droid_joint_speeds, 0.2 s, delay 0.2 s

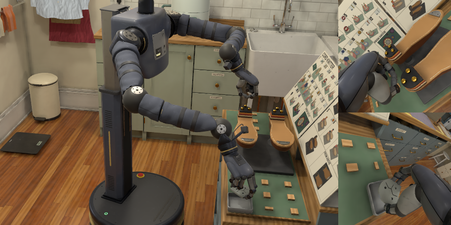R joints 61 54 -70 66 48 -53 50, 661 -475 78, 0 0 -100, 89 -46 0, 54, tips 14 11 124, 23 80 125, 6 80 125, -10 43 56, -22 42 51. L joints 82 17 -86 102 46 -94 90, 544 -5 206, 0 0 -100, -99 -13 0, 0, tips 17 -40 106, 19 -50 107, 7 -45 63, -10 -43 56, -22 -42 51. Torso joints 709. Base. Camera 877 -1618 923, -36 82 -44, 91 41 3

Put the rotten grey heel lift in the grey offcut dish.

[-0.11, -0.08, -0.03, -0.16, -0.06, 0.18, 0.04, 0.58, 0.000, 0.000, 0.000, 0.000, 0.000, 0.000, 0.000, 0.000, 0.000, 0.000, 0.000, 0.000, 0.000, 0.000, 0.000, 0.17, -0.01, 0.21, 0.23, 0.23, -0.32, 0.06, 0.54, 0.006, 0.080, 0.015, -0.006, -0.078, 0.011, -0.005, 0.006, 0.034, 0.001, 0.003, 0.017, 0.004, 0.006, 0.026, 0.015, 0.000, 0.000, 0.00]
